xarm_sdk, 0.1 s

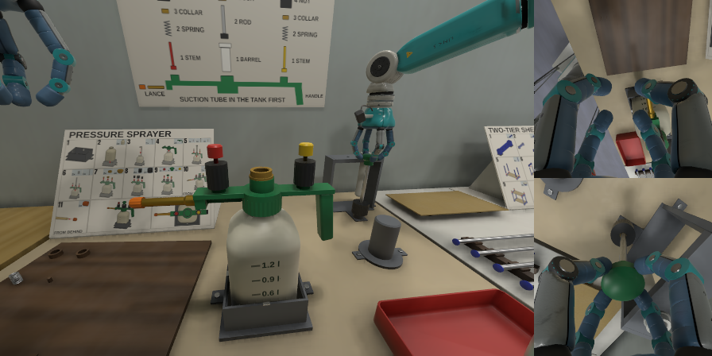R 379 -596 199, 0 0 -100, 70 -72 0, 34, tips 0 -23 122, 23 0 123, 0 24 123, -24 0 123. L 456 19 332, -1 0 -100, 100 -1 -1, 34, tips 0 24 123, 23 0 123, 0 -24 123, -23 0 123. Base. Head -38 20. Camera 150 -57 315, 75 -58 -33, -61 -79 0
right.set_servo_cartesian([378.7, -596.1, 198.6, -179.7, 0.1, 44.2])
right.set_gripper_position(226)
right.move_thumb(0.0, -23.2, 122.4)
right.move_index(23.1, 0.0, 122.6)
right.move_middle(0.0, 23.8, 122.8)
right.move_ring(-23.8, 0.0, 122.8)
left.set_servo_cartesian([456.4, 19.3, 332.5, -179.4, -0.2, 89.5])
left.set_gripper_position(231)
left.move_thumb(0.0, 24.0, 123.0)
left.move_index(23.4, 0.0, 123.3)
left.move_middle(0.0, -23.7, 122.9)
left.move_ring(-23.4, 0.0, 123.0)
base.move(0.0, 0.0, 0.0)
head.move(-37.7, 19.5)

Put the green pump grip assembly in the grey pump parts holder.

right.set_servo_cartesian([378.8, -596.4, 193.8, -179.7, 0.1, 44.2])
right.set_gripper_position(126)
right.move_thumb(0.0, -12.7, 117.9)
right.move_index(9.2, 1.0, 117.6)
right.move_middle(-3.0, 7.3, 116.3)
right.move_ring(-6.3, 1.0, 115.2)
left.set_servo_cartesian([456.4, 19.5, 332.5, -179.4, -0.2, 89.5])
left.set_gripper_position(234)
left.move_thumb(0.0, 24.2, 122.3)
left.move_index(23.4, 0.0, 123.4)
left.move_middle(0.0, -24.4, 122.3)
left.move_ring(-23.7, 0.0, 123.1)
